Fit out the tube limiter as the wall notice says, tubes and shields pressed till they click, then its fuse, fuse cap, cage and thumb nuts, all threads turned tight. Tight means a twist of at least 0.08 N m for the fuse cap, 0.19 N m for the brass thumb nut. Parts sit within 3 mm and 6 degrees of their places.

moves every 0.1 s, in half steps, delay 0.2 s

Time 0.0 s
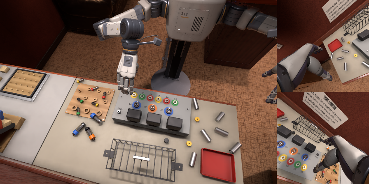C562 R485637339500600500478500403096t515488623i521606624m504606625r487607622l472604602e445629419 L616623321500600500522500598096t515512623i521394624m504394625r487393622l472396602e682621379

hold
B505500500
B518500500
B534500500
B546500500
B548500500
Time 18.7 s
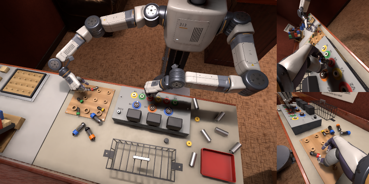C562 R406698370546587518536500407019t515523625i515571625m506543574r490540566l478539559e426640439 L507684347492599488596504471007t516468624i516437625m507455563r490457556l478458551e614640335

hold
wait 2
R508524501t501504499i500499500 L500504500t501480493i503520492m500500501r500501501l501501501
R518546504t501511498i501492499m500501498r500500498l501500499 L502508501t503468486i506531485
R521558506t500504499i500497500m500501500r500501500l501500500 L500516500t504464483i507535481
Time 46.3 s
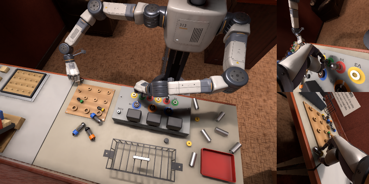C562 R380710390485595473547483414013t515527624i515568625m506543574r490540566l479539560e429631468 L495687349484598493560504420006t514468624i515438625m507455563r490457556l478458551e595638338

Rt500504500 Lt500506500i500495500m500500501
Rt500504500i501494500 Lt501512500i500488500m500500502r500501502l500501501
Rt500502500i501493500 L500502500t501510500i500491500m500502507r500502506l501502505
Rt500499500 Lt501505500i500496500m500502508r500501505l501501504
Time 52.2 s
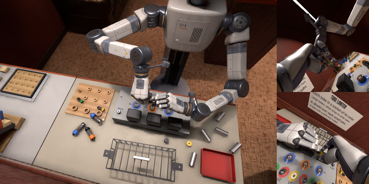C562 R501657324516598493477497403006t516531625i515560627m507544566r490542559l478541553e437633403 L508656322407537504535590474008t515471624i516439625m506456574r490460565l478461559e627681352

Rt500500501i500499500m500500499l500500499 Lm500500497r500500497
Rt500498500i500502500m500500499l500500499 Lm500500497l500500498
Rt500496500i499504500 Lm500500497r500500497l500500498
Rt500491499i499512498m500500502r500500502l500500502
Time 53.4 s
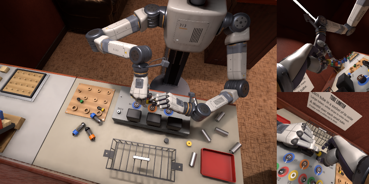C562 R498653324515599493476497403020t515523625i515572626m506545572r490540565l478541557e435632405 L508656322407537504535590474007t515470624i516439625m506456564r490459557l478459551e628680351

R367544532514512526500m500499501 L510524531484516469500
R367554532517514530500l501499501e477500562 L514526533478518460500
R371556532517514534500m500499501e483500553 L514526531477520458500
R372556530519516537500m500500501e485502546 L513524528475520457500
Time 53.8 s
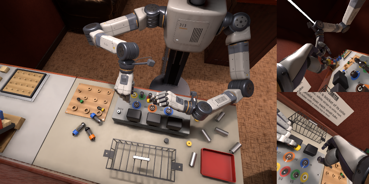C562 R474658331501600500470500405019t515523625i515571626m506544573r490540566l479539560e430632418 L510661327415552507546581464007t515470624i516439625m506455562r490458556l478458551e632672347

R372558530518518538500e491506535 L509522529476520455500e497416463
R372560530520518539500 L507522528476520455500e489416466
R374560531520518539500 L507522528478520456500e481420472
R371560532520518539500 L509524529478522456500e475424476
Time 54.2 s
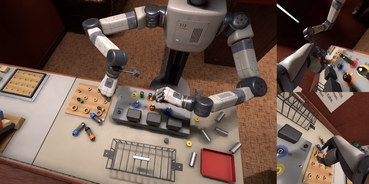C562 R449668337478597513459503409019t515523625i515571626m506544574r490540566l479539560e428632425 L513666332434575507560559446007t515470624i516439625m506455562r490458556l478458551e632657340

R371560532519516537500 L508526531478520456500
R369560531519516537500 L508528531475520457500
R372562530517514534500 L507530532477520458500
R375562529514514531500 L511534529480518463500
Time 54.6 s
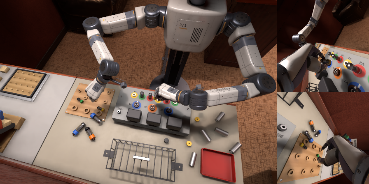C562 R423679343458586529449503414019t515523625i515571626m506544574r490540566l479539560e427635429 L516672338458591502565531431007t515470624i516439625m506455562r490458556l478458551e627644335

R379562528512510526500 L509538527483514466500
R399560525508508520500 L509536522487510476500
R432556518504504512500 L503530514
R465542508502502507500e501506496 L502522505499502497500
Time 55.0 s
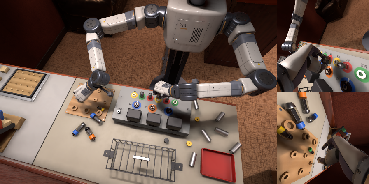C562 R399690349446573541441501419019t515523625i515571626m506544574r490540566l479539560e427638430 L518679343481598492561506421007t515470624i516439625m506455562r490458556l478458551e619637334

R487520502
L501504498
R501500498
hold
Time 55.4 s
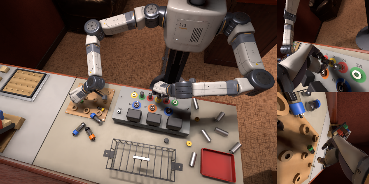C562 R392697351443570543440500420019t515523625i515571626m506544574r490540566l479539560e427639430 L519682344484598491560503420007t515470624i516439625m506455562r490458556l478458551e619638335

hold
hold
L499500502502500501500
Lt503489497i501510497r500499500
L499504502503500499500
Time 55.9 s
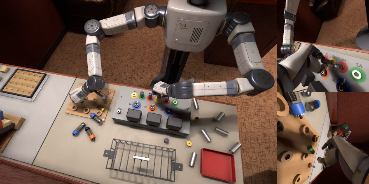C562 R392697351443570543440500420019t515523625i515571626m506544574r490540566l479539560e427639430 L519682344484598491560503420007t515470624i516439625m506455562r490458556l478458551e619638335

L500508500
L500512500
L500512500
Lt500489497e498498499
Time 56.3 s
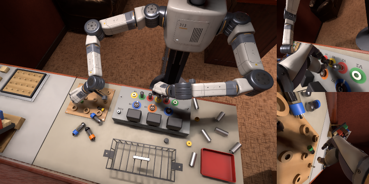C562 R392697351443570543440500420019t515523625i515571626m506544574r490540566l479539560e427639430 L519684344484598493560504420007t517470624i516439625m506455562r490457556l478458551e619639335

hold
hold
R500500500
hold
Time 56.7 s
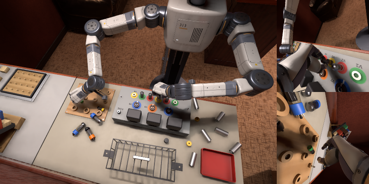C562 R392697351443570543440500420019t515523625i515571626m506544574r490540566l479539560e427640430 L519684344484598492560504420007t516469624i516439625m506455562r490457556l478458551e619639335

hold
L500492500
L500484500
L498484499
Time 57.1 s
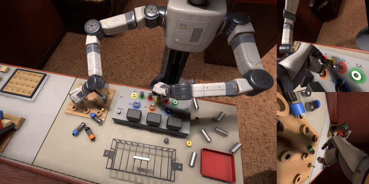C562 R392697351443570543440500420019t515523625i515571626m506544574r490540566l479539560e427639430 L519684344484598493560504420007t516469624i516439625m506455562r490457556l478458551e619639335

L498492499
hold
hold
hold
hold
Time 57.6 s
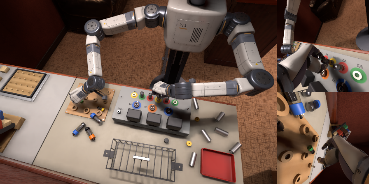C562 R392697351443570543440500420019t515523625i515571626m506544574r490540566l479539560e427639430 L518682344484598493560504420007t516469624i516439625m506455562r490457556l478458551e618638334

hold
L500500500499500502500t500489497
L503502499
L503506499499500502500
L503510499
L500512500
L500512500
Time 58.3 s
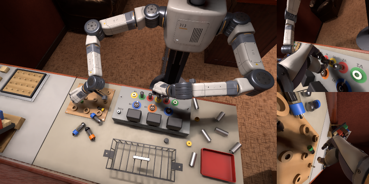C562 R392697351443570543440500420019t515523625i515571626m506544574r490540566l479539560e427639430 L519683344483598492560504420007t515469624i516439625m506455562r490457556l478458551e619639335

L500508500
hold
hold
hold
